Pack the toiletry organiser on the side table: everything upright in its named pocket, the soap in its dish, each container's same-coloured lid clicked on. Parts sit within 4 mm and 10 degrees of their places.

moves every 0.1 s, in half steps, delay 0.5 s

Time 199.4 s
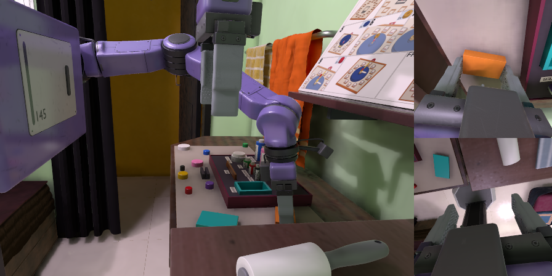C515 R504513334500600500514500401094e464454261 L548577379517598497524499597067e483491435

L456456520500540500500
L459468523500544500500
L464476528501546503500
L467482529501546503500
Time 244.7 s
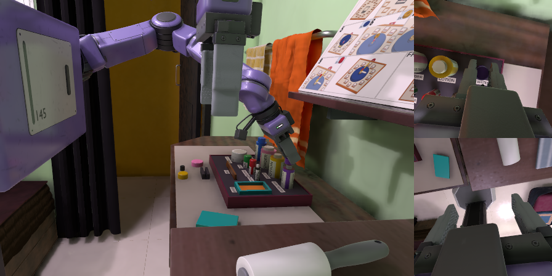C515 R504513334500600500514500401094e464454261 L560555413557582507513499401023e471474459

L500548504
hold
L501530503
L501514503
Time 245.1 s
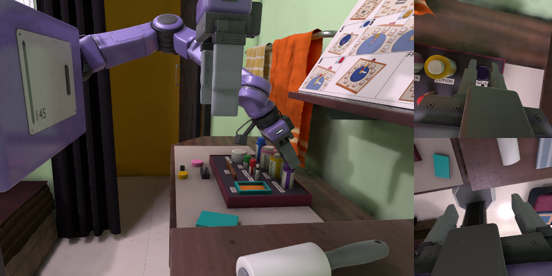C515 R504512334500600500514500401094e464454261 L560558413557582507513499401023e472475458

L502504501
L502494501
hold
hold
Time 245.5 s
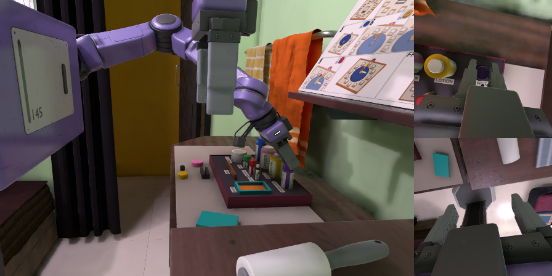C515 R503512334501600500514500401094e464454260 L560558413559580507513499401023e472476458

L498494499
hold
hold
hold
